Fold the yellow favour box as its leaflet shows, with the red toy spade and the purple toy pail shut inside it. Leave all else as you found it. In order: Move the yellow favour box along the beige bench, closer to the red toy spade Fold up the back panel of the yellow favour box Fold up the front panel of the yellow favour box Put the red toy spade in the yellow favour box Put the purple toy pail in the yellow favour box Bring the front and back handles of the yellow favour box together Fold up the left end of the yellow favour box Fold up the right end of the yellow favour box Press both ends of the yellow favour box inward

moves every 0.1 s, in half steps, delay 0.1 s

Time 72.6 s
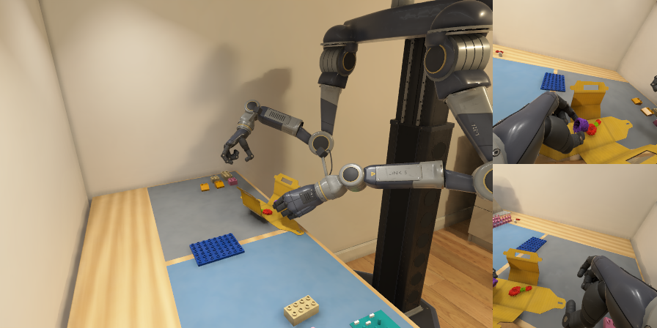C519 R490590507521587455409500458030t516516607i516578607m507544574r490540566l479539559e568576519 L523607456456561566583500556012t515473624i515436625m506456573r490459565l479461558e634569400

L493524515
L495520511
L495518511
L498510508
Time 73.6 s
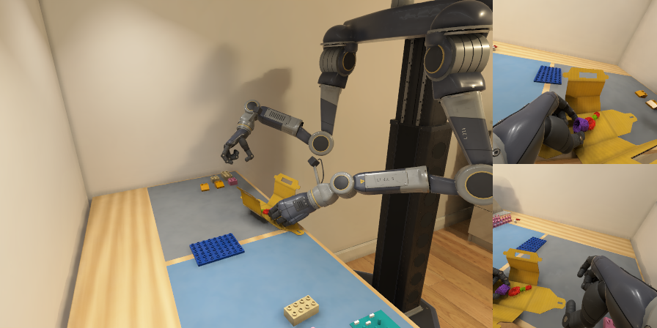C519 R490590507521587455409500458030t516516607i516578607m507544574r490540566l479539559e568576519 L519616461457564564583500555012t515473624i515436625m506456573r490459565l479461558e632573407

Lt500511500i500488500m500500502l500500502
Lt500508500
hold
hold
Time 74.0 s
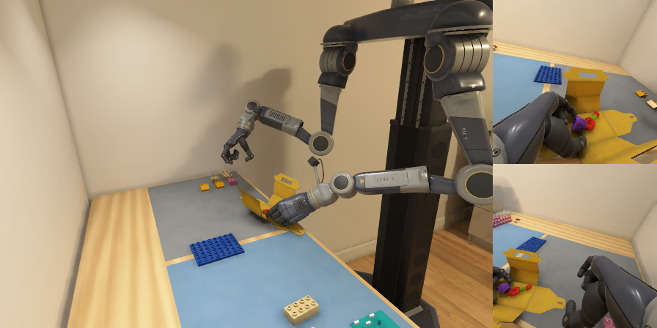C519 R490590507521587455409500458030t516516607i516578607m507544574r490540566l479539559e568576519 L519616461457564564583500555026t515481624i515425625m506456574r490459566l479461559e632573407

hold
hold
hold
L503492497
L509480489
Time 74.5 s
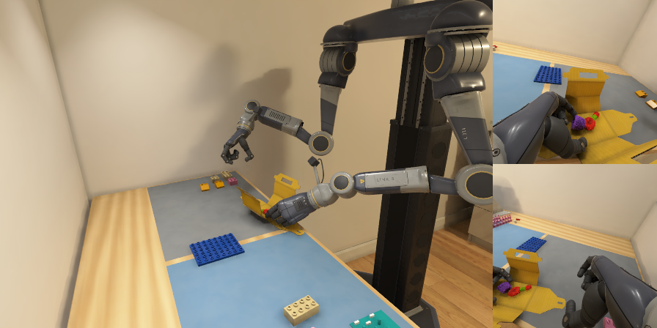C519 R490590507521587455409500458030t516516607i516578607m507544574r490540566l479539559e568576519 L519616461457564564583500556029t515484624i515423625m506456574r490459566l479461560e632573407

L515468482
L516462479e502478457
L515466482
L510478487
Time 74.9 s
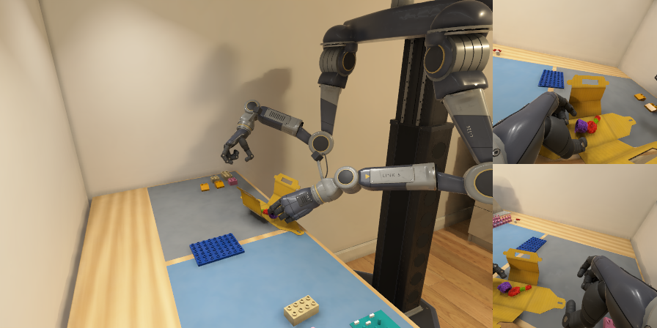C519 R490590507521587455409500458030t516516607i516578607m507544574r490540566l479539559e568576519 L521610457457564564583500556029t515484624i515423625m506456574r490459566l479461560e633570401

L505488494
L503494499
hold
hold
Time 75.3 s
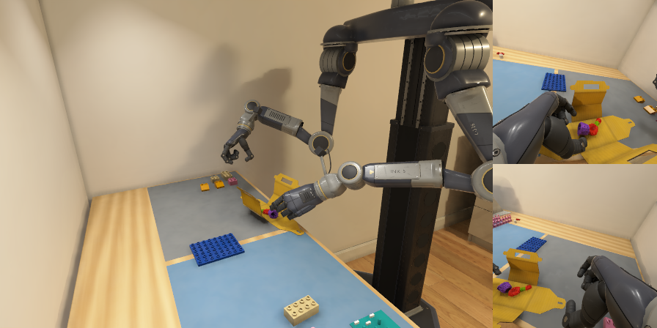C519 R490590507521587455409500458030t516516607i516578607m507544574r490540566l479539559e568576519 L523607456457564564583500556029t515484624i515423625m506456574r490459566l479461560e634568398

hold
Rt500499503i499502504
Rt502493511i499509513
Rt501484516i499519516
Rt497476513i500520512
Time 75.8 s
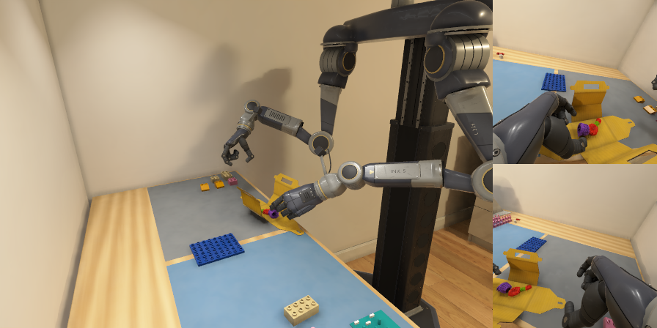C519 R490590507521587455409500458038t517512614i515585617m507544574r490540566l479539559e568576519 L523607456457564564583500555029t515484624i515423625m506456574r490459566l479461560e634568398

Rt500480506i501516504
Rt499488500i501508500
Rt500495499
hold
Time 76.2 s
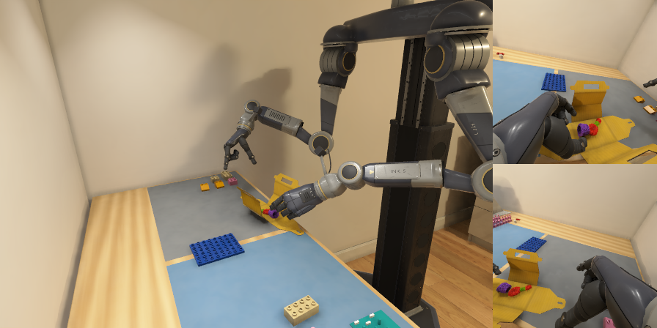C519 R490590507521587455409500458070t516489624i515605624m507544574r490540566l479539559e568576519 L523607456457564564583500555029t515484624i515423625m506456574r490459566l479461560e634568398

hold
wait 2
R535496467503500508500 L523514469495500496500t500496500i500503500
R569492435508498517500 L541530440490498493500t500487500i500512500
R586488423509498519500 L543534440490498493500
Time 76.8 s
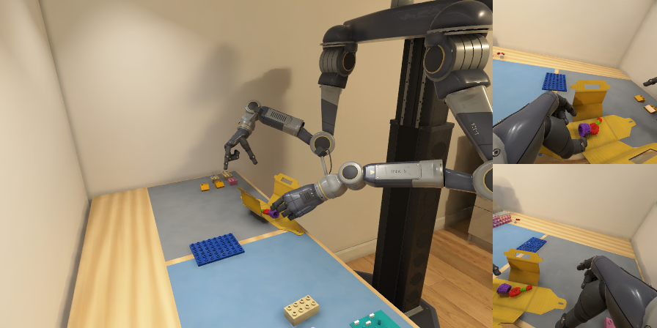C519 R492590505519588456409498458072t515487623i515606624m507544574r490540566l479539559e573578521 L524608453458566563583500555029t515483624i515424625m506456574r490459566l479461560e635566396

R586486423509498519500 L533532458494500495500t500489500i500512500
R581490425508498521500 L517532477t500490500i501511500
R579492424506498520500 L506530492498500499500t500492500i500506500
R578494426507498519500 L503518499498500499500t500497500i500505500
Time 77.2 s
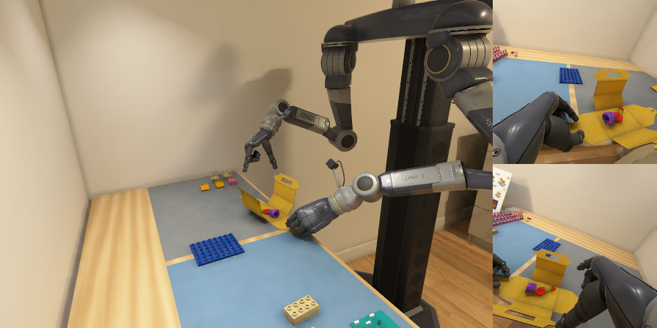C519 R510588488505593463411488456072t515487623i515606624m507544574r490540566l479539559e595577544 L531616443460570559583500556007t515469624i516438626m506456574r490459566l479461560e641562392

R576496429505498518500 Lt499501500
R564506441504498515500 L503508499t499495498i501509497m500500499r500500499l500500499
R545518455504500511500 Lm500500497r500500498l500500498
R516522465503500508500 Lt499493498i501509497r500500497l500500497
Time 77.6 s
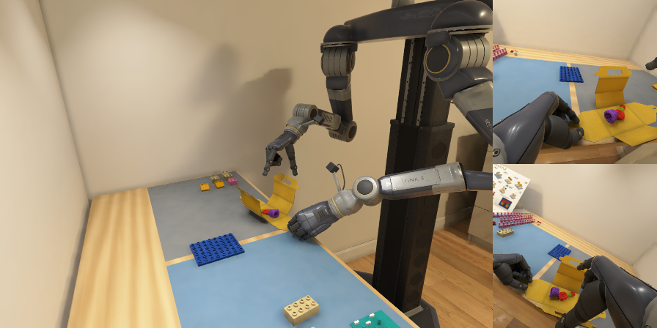C519 R526588473494594468414478454072t515487623i515606624m507544574r490540566l479539559e599573558 L531617443460570559583500556002t516466624i516442626m506456574r490459566l479461560e641563393

R488520473 Lt499494499i501504499m500500497r500500497
R463506470498500504500 Lt498495499i501504499m500500497r500500497l500500498
R448494465 Lt498494498i501505498m500500497l500499498
R444490463501500498500 Lt498492497i501506497m500500497r499499498l500499498
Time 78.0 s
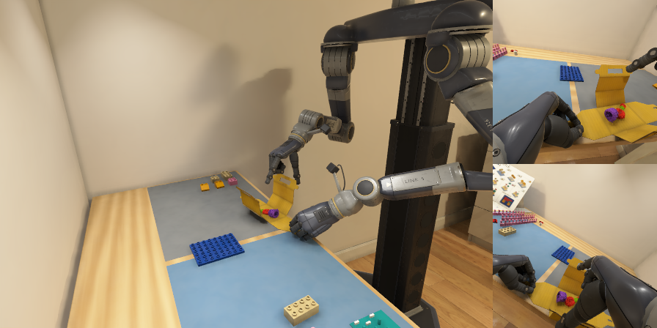C519 R526591467490594469415476453073t515487623i515606624m507544574r490540566l479539559e596575554 L532618443460570559583500556000t518461623i517449624m506456571r491459562l479461557e641563393

R445492466502500495500 Lt497503501i499494502m500500505r499499504l501501503
R453500472506500487500 Lt496503501r499499504
R465508480512500479500 L500502500t495504502
R477514487515500472500 Lt495504502i499495502r500500502l500500502
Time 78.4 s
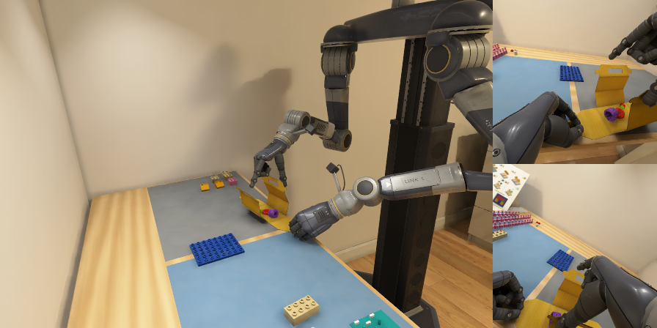C519 R513590458494595471414480453073t515487623i515606624m507544574r490540566l479539559e587579537 L531618443460570559583500556000t518461623i517448624m507456573r490459564l479461558e641563393

R487516494516500470500 Lt495504501i499495501
R503514503513500475500 Lt494504501i498495501r500501501
R517512512509500484500 Lt494505501
R537506526500500500500 Li499495501r500501500
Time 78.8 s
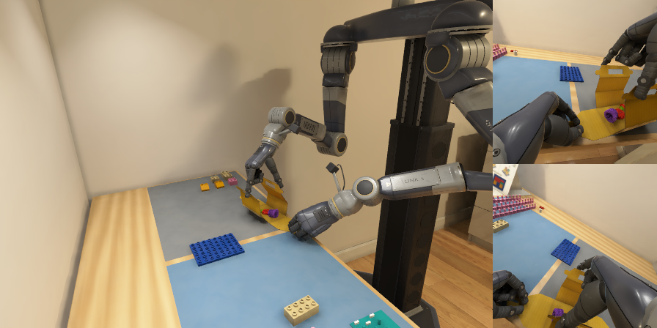C519 R510593456512597481412502452073t515487623i515606624m507544574r490540566l479539559e579579524 L531617443460570559583500556000t517461624i516445625m506456574r490459566l479461560e641563393

R550500534495500511500 Lt493505501
R537498526496500509500 Li499496501
R514498508 Lt493506500
hold
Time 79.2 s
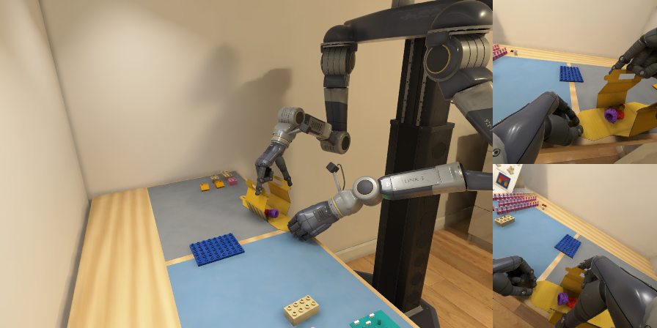C519 R518594462511597481412501452073t515487623i515606624m507544574r490540566l479539559e585579534 L531617443460570559583500556000t516461624i516442626m506456574r490460566l479461560e641563393

Rt500506502i500494502 Lt493507501
Rt500510503i500489503r500500499 Li499498501
Rt500514503i500485503m500500497r500500497l500500498 Lt493506501i499498501
Rt500516503i500484503
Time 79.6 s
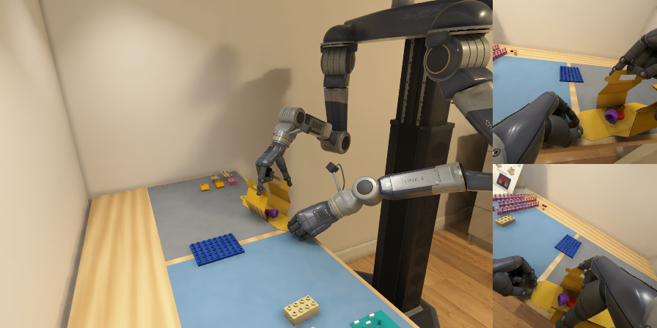C519 R518594462511597481412501452066t516492624i515601625m507544574r490540566l479539559e585579534 L531617443460570559583500556000t516463624i516442626m506456574r490460566l479461560e641563393

Rt500517502i500483502m500500497r500500497l501500497 Li500499500
Rt500529500i501472499m500500497r500500497 Lt493507501
R502502501t502536496i503465495m500500497r500500497l501500497
Rt502532493i503470492m500500497r500500497 Lt492507501i499500500
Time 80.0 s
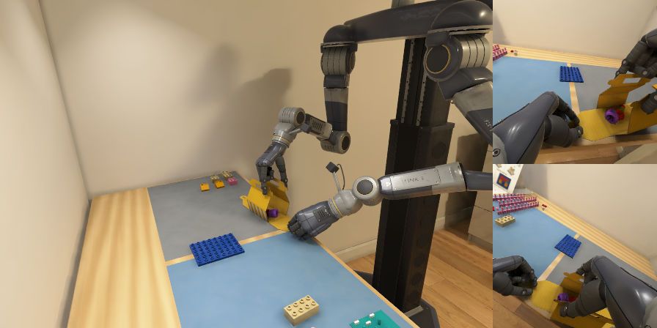C519 R518594462511597481412501452033t515513627i515578628m507544570r490540562l479539557e585579534 L531617443460570559583500556000t516463624i516442626m506456574r490460566l479461560e641563393

Rt502520490i502484491m500500497r500500497l500500498
Rt500505494i500498496l500500498
Rt499496498i499506500m500499500r499500500l500501500
R499498502t498484503i498516504m500500505r499500504l500500503 Li500500499
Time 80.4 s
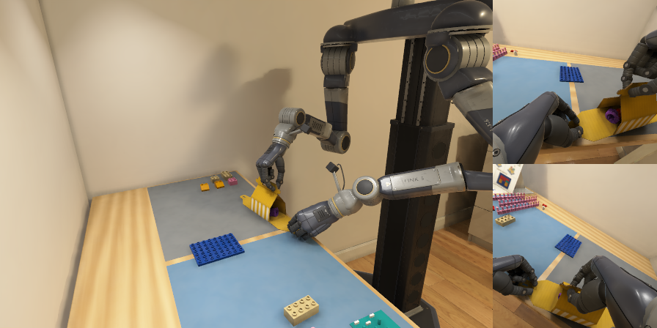C519 R518595462511597481412501452000t517539621i518554621m507544567r491540559l479539554e585579534 L531617443460570559583500556000t516463624i516442626m506456574r490460566l479461560e641563393

Rt498477504i497522504r500500504l500499504 Li500501499
Rt499480504i498519503m500500503r500499503
R502500501t500488501m500500504r500500502l500500502 Lt491507500
Rr500500502l500500502
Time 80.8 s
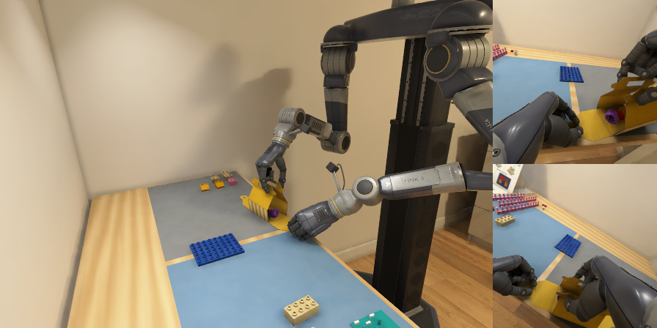C519 R518595462511597481412501452026t515519624i515575625m507544571r490539563l479539557e585579534 L531617443460570559583500556000t516463624i516443625m506456574r490460566l479461560e641563393

Rt500499500
Rr500501502
Lt491506501
Rt500505500i500496500
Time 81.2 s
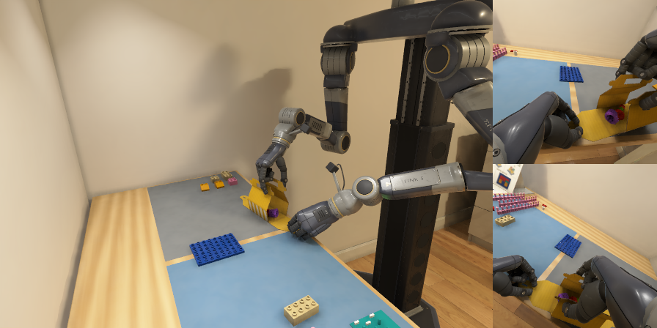C519 R518595462511597481412501452032t515514624i515579625m507544574r490540565l478539559e585579534 L531617443460570559583500556000t515463624i516443625m506456574r490460566l479461560e641563393

Ri500495500
Rt500509500i500491500
R502502501t500502500i500496500
Rt501516497i502484497m500500498r500500499l500501499
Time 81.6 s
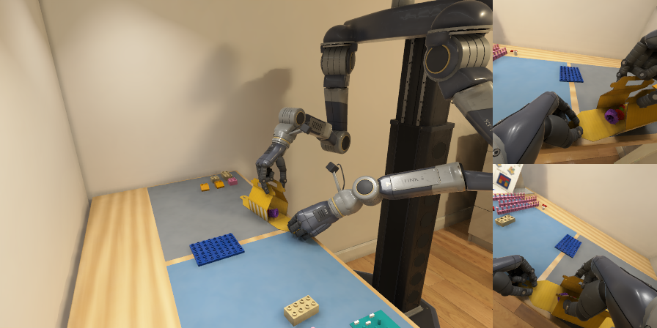C519 R518595462511597481412501452023t515520625i515573626m507544574r490540566l478539559e585579534 L531617443460570559583500556000t515463624i516443625m506456574r490460566l479461560e641563393

Rt503532490i505469489m500500497r500500497l501501498
Rt504541483i506461482m500500497l501501497
Rt504532485m500500497r500500497
Rt503524488i503478488m500500497r500500497l501500498 Lt491507501
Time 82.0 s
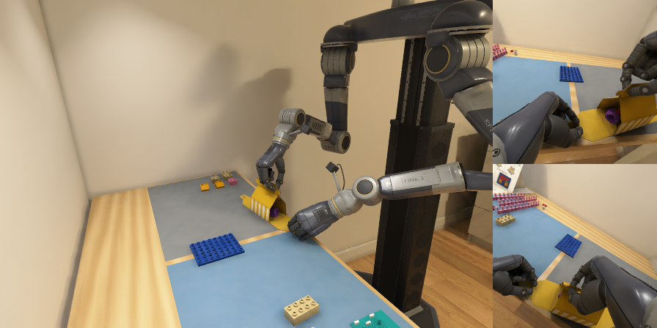C519 R518595462511597481412501452000t516541620i519552620m507544571r490540563l479540557e585579534 L531617443460570559583500556000t515463624i516443625m506456574r490460566l479461560e641563393

Rt503524488i503477488m500500497r500500497l500500498 Lt490507501
Rt504525487i504476487m500500497r500500497l500500498
R499500502t504527486i505474486m500500497r500500497l500500498
Rt504528485i505474485m500500497l500501498
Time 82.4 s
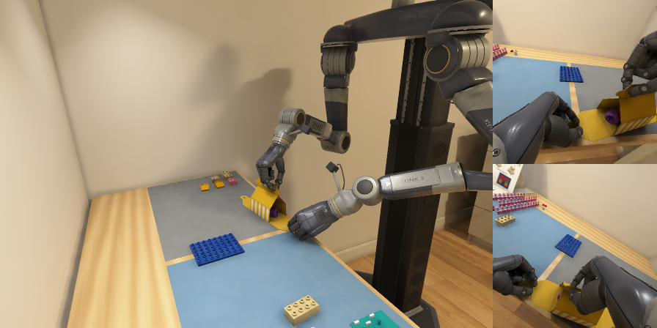C519 R518595462511597481412501452000t516541621i518552621m507544568r490540560l479540554e585579534 L531617443460570559583500556000t515463625i516443625m506456574r490460566l479461560e641563393

Rt504528486i505475486m500500497r500501497l500501498
Rt504524489i505478488m500500497l500501498
Rt503522490i504479489m500501498
Rt503518492i504482491m500501498r499501499l500501499
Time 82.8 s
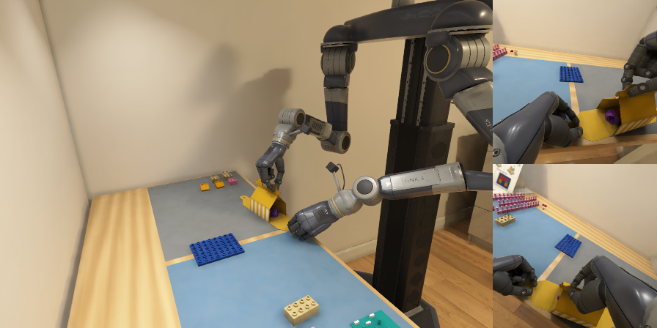C519 R518595462511597480412501452000t516541621i517552622m507544564r490541557l478541552e585579534 L531617443460570559583500556000t515463625i516443625m506456574r490460566l479461560e641563393

Rt502514494i503486493 L503506499
Rt502511496i502489495r500502499 L499492497
Rt501509497i501491496 L500480491t491507500
Rt500507498i499493497 L518478464498502499500
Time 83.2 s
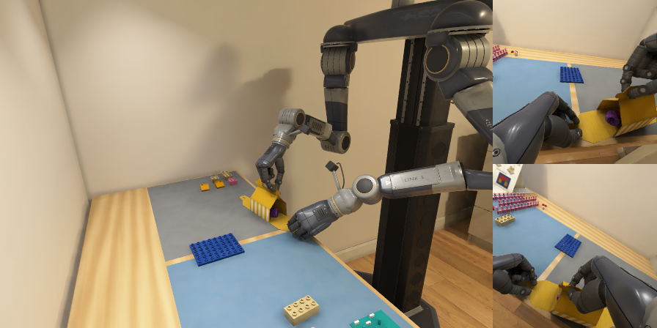C519 R518595462511597481412501452000t516540622i519553623m507545563r490542556l478542551e585579534 L531616442460571559583500556003t509467625i516443625m506456574r490460566l479461560e641562392

R502496501t500507498i500494498 L541486440t504498500
R504486502 L543504440t508494500
R504474502t501507498 L533520458
R502468501 L516516479t505496499
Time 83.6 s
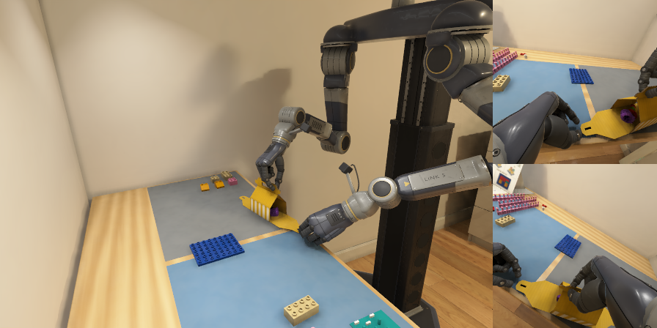C519 R518593462511597481412501452000t515540622i517553623m507545562r490543556l478542551e585579534 L538615431461571558583500556002t512466625i516443625m506456574r490460566l479461560e647555386

R499470502 L503506497
R499482502t501506498 L490500517
L480496535e475518506
R502506501 L475490539e471518506
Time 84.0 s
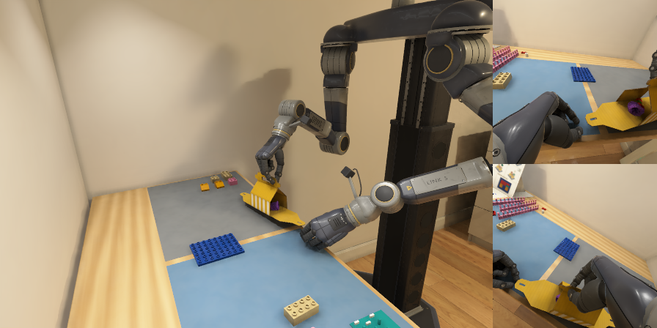C519 R518589462511597481412501452000t515540622i517553623m507545562r490543556l478542551e583579531 L538617431461571559583500555000t515463624i516443625m506456574r490460566l479461560e648555386

R501514503i501494498 L480486535e474514504
R501518503 L487482523e483506499
R501520503 L494480513e491500496
R504522502 L496480509505500504500e500498500
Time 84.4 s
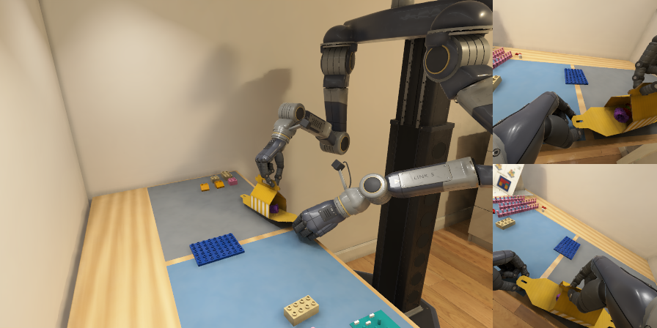C519 R518592462511597481412501452000t515540622i517553623m507545562r490543556l478542551e584579532 L534613437461571559583500555000t515463624i516443625m506456574r490460566l479461560e643557387

R504522502 L495478511510500507500
L490474517516500509500
L483468527518500513500
L480474535517500512500
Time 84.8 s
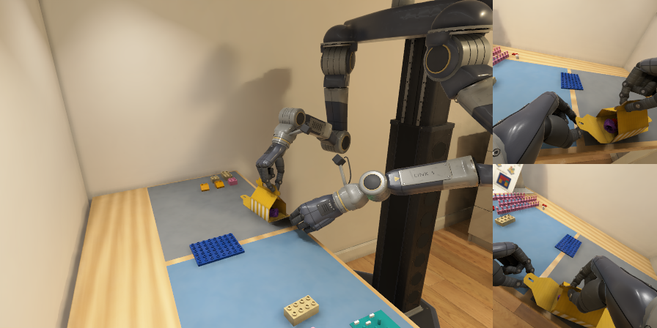C519 R518595462511597481412501452000t515540622i517553623m507545562r490543556l478542551e585579534 L531608440457563565583500555000t515463624i516443625m506456574r490460566l479461560e643558388

R502498501 L479480537515500511500
L481486533514500508500
L483492527512500508500
L487494525510500507500
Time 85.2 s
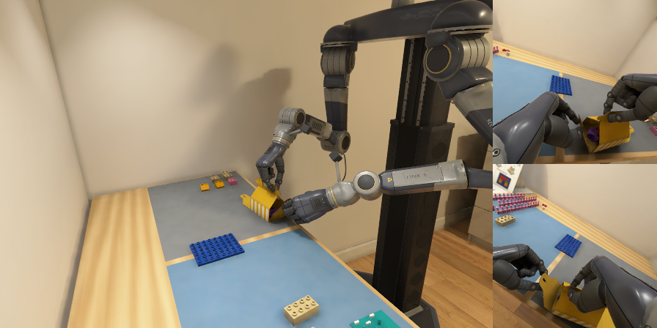C519 R518595462511597481412501452000t515540622i517553623m507545562r490543556l478542551e585579534 L526604448453552571583500555000t515463624i516443625m506456574r490460566l479461560e643563394

L489494519508498506500
L493496515
R499498502 L497496512
R496498498503500493500 L496496509
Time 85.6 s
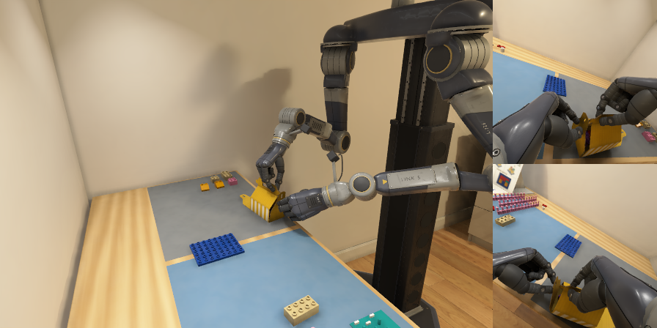C519 R518595462511597481412501452000t515540622i517553623m507545562r490543556l478542551e585579534 L524603451451547573583500556000t515463624i516443625m506456574r490460566l479461560e642567399

R496500498508500488500 L497496507
R500500500501500498500 L498498505
R506500505493500510500 L499498506
R512502508488500517500t501505499i501493498
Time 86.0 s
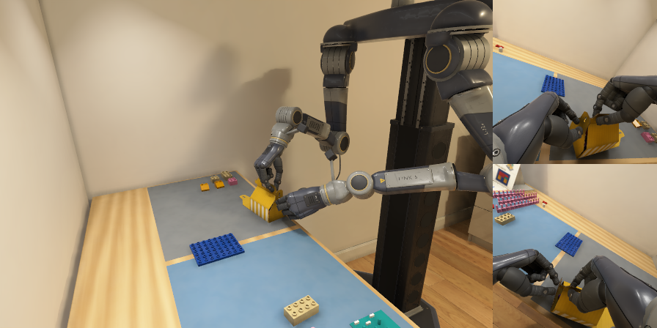C519 R518595462514597482412504452000t515540622i517553623m507545562r490543556l478542551e583579531 L523602453451547573583500556000t515463624i516443625m506456574r490460566l479461560e641567400

R511502505491500516500
R504504502498500504500
R495506496507500490500t501506498i501492497
R492506494510500483500 Li500500501
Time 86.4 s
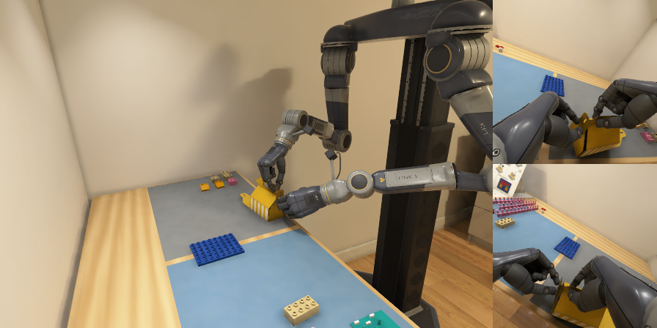C519 R519595462508597478412497452000t515539623i517553624m507545562r490543556l478542551e587579538 L523602453451548573583500556000t515463624i516443625m506456574r490460566l479461560e641567400

R494502495509500484500 Lt501499501
R502500501502500496500
R508498506493500510500
R510498507491500516500
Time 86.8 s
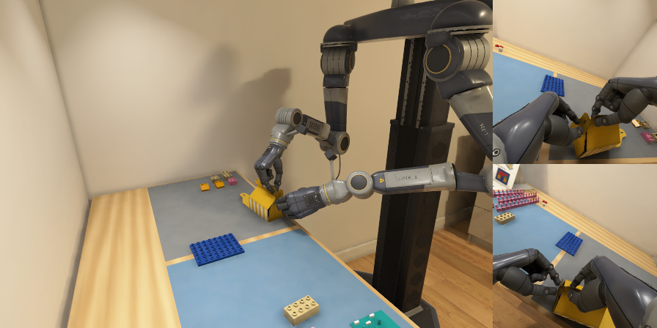C519 R518596461514597482412504452000t515539623i517553624m507545562r490543556l478542551e584579532 L523602453451547573583500556000t515463625i516443626m506456574r490460566l479461560e641567400

R506498505492500512500 Lt500500499
R502498501499500502500 L500500500
R499498497504500495500
R496500498502500495500 L502500496
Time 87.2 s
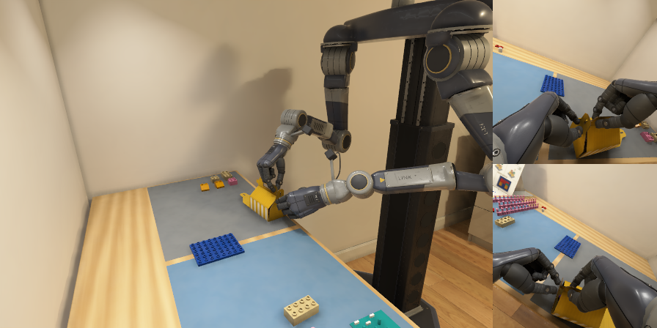C519 R519595462509597479412498452000t515539623i517553624m507545562r490543556l478542551e587579537 L523602453451547573583500556000t515463624i516443626m506456574r490460566l479461560e641567400

R500500500 L507500494i500500499
hold
L504500500
hold
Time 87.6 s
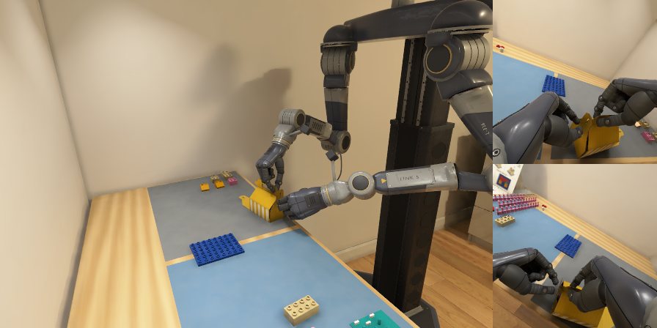C519 R518596462511597480412500452000t515539623i517552624m507545562r490543556l478542551e586579535 L524602452451547573583500556000t515463624i516444625m506456574r490460566l479461560e642567400

L500500500
hold
hold
hold
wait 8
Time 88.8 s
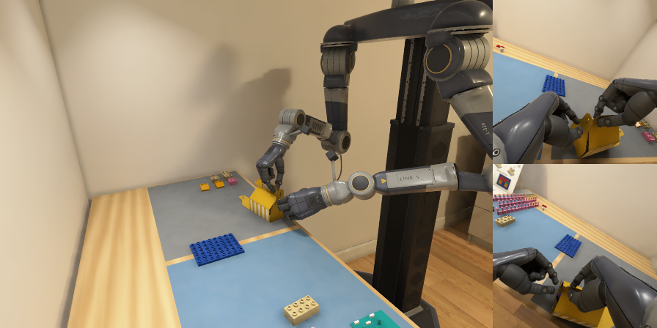C519 R518596462511597480412500452000t515539623i517552624m507545562r490543556l478542551e586579535 L524602452451547573583500556000t515463624i516443625m506456574r490460566l479461560e642567399

hold
hold
hold
hold
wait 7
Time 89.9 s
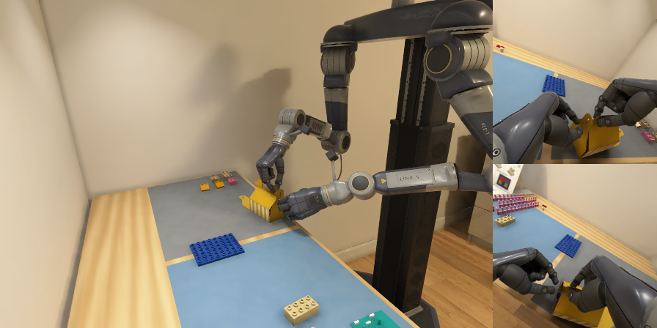C519 R518596462511597480412500452000t515539623i517552624m507545562r490543556l478542551e586579535 L524602452451547573583500556000t515463624i516443625m506456574r490460566l479461560e642567399

hold
hold
hold
hold
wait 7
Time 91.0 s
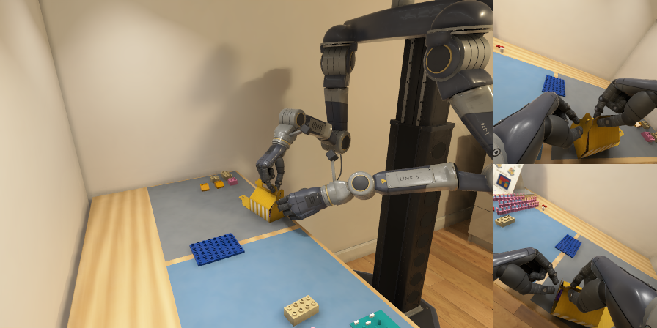C519 R518596462511597480412500452000t515539623i517552624m507545562r490543556l478542551e586579535 L524602452451547573583500556000t515463624i516443625m506456574r490460566l479461560e642567399

hold
hold
hold
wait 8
Rt501505499i501494498 L510498492496500498500
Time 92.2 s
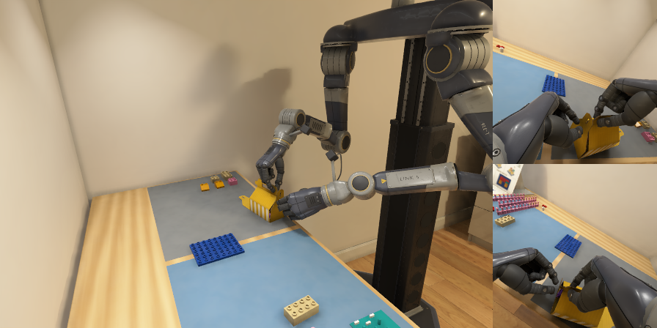C519 R518596462511597480412500452000t515539623i517552624m507545562r490543556l478542551e586579535 L524602452451547573583500556000t515463624i516443625m506456574r490460566l479461560e642567399

Rt500502499i500498499 L518496484495498496500
Rt500499500i500501500 L516488485494496495500
R501496503t500498500i500502500 L510480492491498496500
R494474508500498500500t500497500i499503500 L507476494491500496500
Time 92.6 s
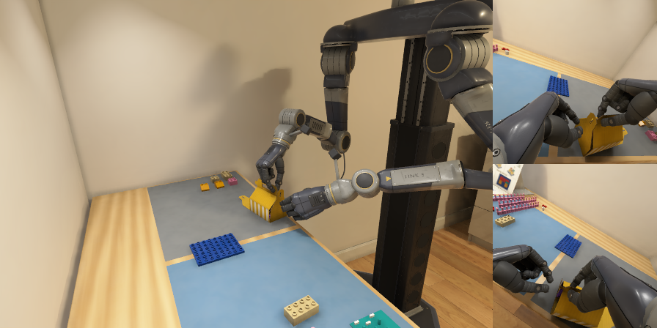C519 R518596462511597480412500452000t515538623i517553624m507545562r490543556l478542551e586579535 L526601449451551571582500557000t515463624i516443625m506456574r490460566l479461560e644565397

R485452518496496498500t500499501i499503501m499499512r500497510l501497509 L504474495492500494500e482478463
R475452535494494495500t501504500i500498500m499499511r500498509l501498508 L504474495492500494500e478478461
R464468554490494493500t501509498i501493498m500500505r500499505l501499504 L504474495492500494500e481482469
R452482571484492491500t500500501i500501501m500500503r500500503l500500502 L505474498490500493500
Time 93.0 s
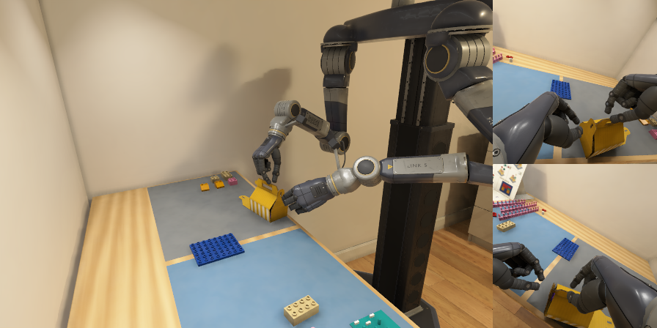C519 R515588466513597478414501450000t515536624i516556625m506543571r491540563l479539557e583579531 L527596447453558567582500557000t515463624i516443625m506456574r490460566l479461560e641561390

R445496581483492490500t500501500i500501501 L504472502490500493500t500506500i499494500
R444510584481494489500t500496501i499505501 L498474505488500492500t500512500i499488500
R446522583480494486500i499502501l500500501 L492476512484500491500
R448534580480496486500t500498501e454492470 L486480520482500487500
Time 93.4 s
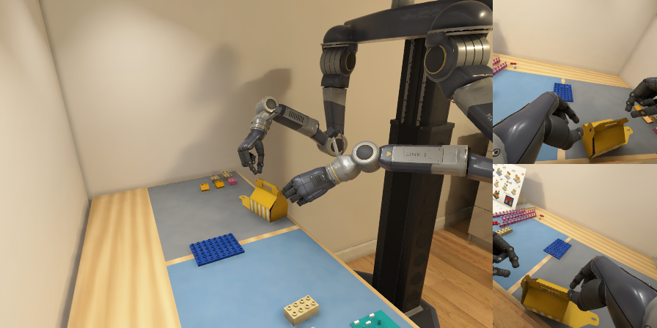C519 R504587482522592467416500445000t515539624i516555625m506543574r491540566l479539559e579579526 L528591447457565562582500557006t515468624i515439625m507456574r490460566l479461560e636558385

R449544578480498486500 L484482526478500486500
R451554572478498486500 L482480529476500485500
R453560573478500486500 L481482533476500485500e407508521
R453564573478502486500 L475486541476500485500e395504531
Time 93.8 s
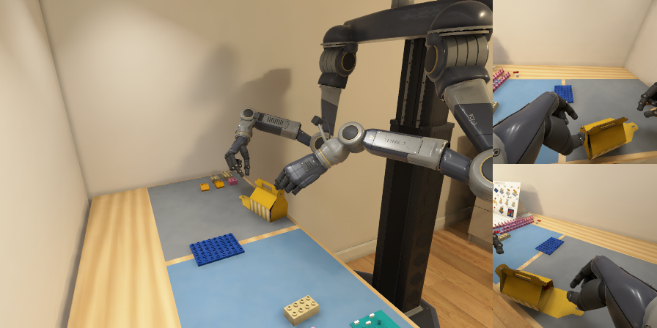C519 R493596498533582453418500443000t515537625i516557626m506543574r491540566l479539560e567577521 L524587451465578551582500557016t515475624i515432625m507456574r490460566l479461560e620559386

R457560566480500486500 L469490548476498485500e385500544
R475536539488500492500 L464496560477498483500e375490557
R494510513497500497500 L456500568474498484500e373478567
L458502569476498485500e380468575
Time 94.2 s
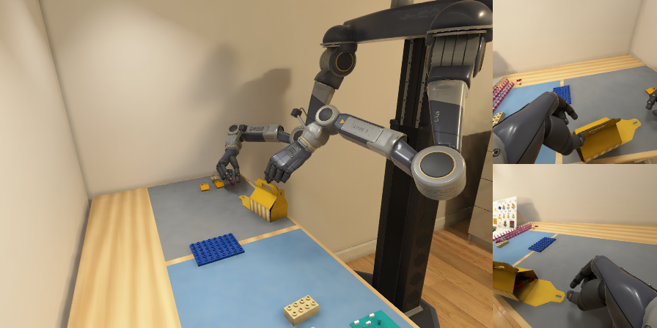C519 R484607510540570441418500443000t515537625i516557626m506543574r491540566l479539560e552572523 L518586461475590536581499558016t515475624i515432625m507456574r490460566l479461560e595559395

R505498498 L460502568480498486500e396464578
L468502556483500490500e426468565
L481500537490500493500
L492498518495500498500
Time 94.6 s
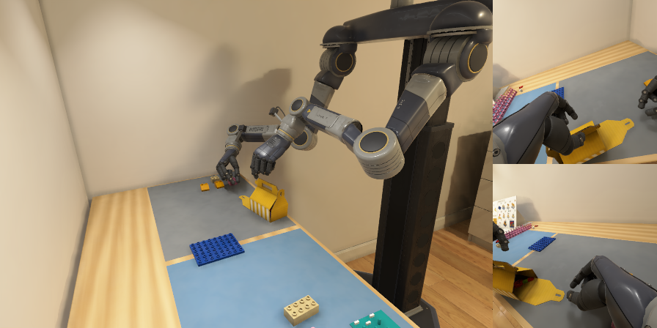C519 R484607510541570442418500443000t515537625i516557626m506543574r491540566l479539560e552572523 L509587474486597520581500559016t515475624i515432625m507456574r490460566l479461560e573552411

hold
hold
hold
hold
